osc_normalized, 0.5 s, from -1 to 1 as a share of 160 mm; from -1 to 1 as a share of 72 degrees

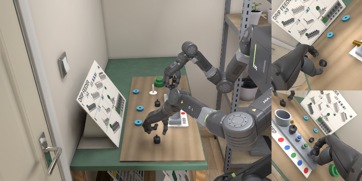R 427 -260 106, 0 0 -100, 96 29 0, 23, tips 15 26 124, 24 64 125, 6 65 125, -10 42 56, -22 41 51. L 533 91 71, 0 0 -100, -95 31 0, 51, tips 15 -14 125, 24 -79 125, 6 -80 125, -10 -40 66, -21 -39 59. Base. Camera 565 1095 843, 4 -87 -49, -100 -1 -7

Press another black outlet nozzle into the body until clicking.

[0.002, 0.003, -0.077, 0.000, 0.000, 0.000, 0.82, 0.000, 0.000, 0.000, 0.000, 0.000, 0.000, 0.000, 0.000, 0.000, 0.000, 0.000, 0.000, 0.000, 0.000, 0.000, 0.000, 0.000, -0.214, 0.000, 0.000, 0.000, 0.29, 0.001, -0.035, 0.000, 0.000, 0.044, 0.000, 0.000, 0.045, 0.000, 0.000, 0.000, 0.000, 0.000, 0.000, 0.000, 0.000, 0.000, 0.000]
